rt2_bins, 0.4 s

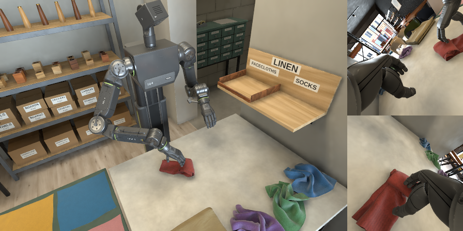R 450 -111 61, -4 -4 -100, 59 81 -5, 62, tips 12 2 104, 18 76 105, 4 77 105, -11 77 102, -23 78 90. L 402 134 171, 25 0 -97, -91 34 -24, 44, tips 12 -11 104, 18 -67 105, 4 -68 105, -11 -68 102, -23 -70 91. Base. Camera 1139 -428 907, -73 35 -58, 48 87 -8

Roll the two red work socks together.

0 150 159 129 100 149 126 61 128 128 128 128 128 128 128 128 128 128 128 128 128 128 128 128 128 128 128 128 128 116 128 128 128 128 128 128 128 128 128 128 128 128 128 128 128 128 128 128
